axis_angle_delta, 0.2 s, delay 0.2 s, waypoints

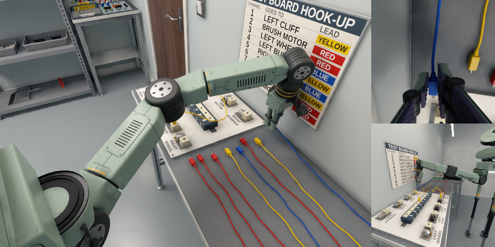R 890 -35 67, 12 13 -98, -98 17 -10, 12. Base. Camera 292 -301 593, 46 59 -66, 77 -64 -4

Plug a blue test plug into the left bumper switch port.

position: -1.7 2.7 9.0; rotation: -0.31 0.11 0.94 21.2; gripper: 0.0
base: 0.0 0.0 0.0
